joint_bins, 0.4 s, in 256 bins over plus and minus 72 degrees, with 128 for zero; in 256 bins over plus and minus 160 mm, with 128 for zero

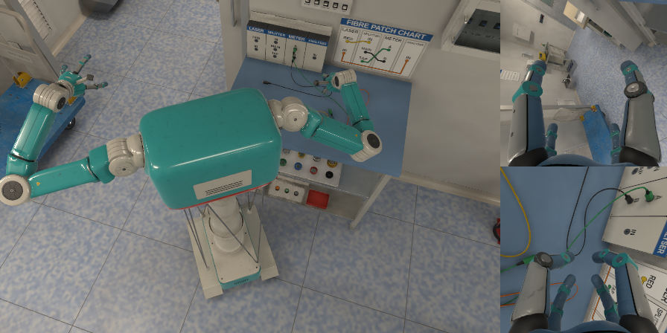R joints -34 53 35 119 60 -64 55, 306 -601 143, 61 -11 -79, 39 -83 41, 39, tips 0 -26 123, 26 0 123, 0 26 123, -26 0 123. L joints -13 83 45 137 89 -58 92, 384 356 428, 80 -37 -47, -54 -79 -30, 126, tips 0 73 123, 73 0 123, 0 -73 123, -73 0 123. Torso joints 543. Base. Camera -652 70 1364, 47 -14 -87, -30 -95 -1

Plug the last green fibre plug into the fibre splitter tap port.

114 116 133 125 140 145 97 79 128 128 128 128 128 128 128 128 128 128 128 128 128 128 128 128 128 128 128 255 128 128 128 128 128 128 128 128 128 128 128 128 128 128 128 128
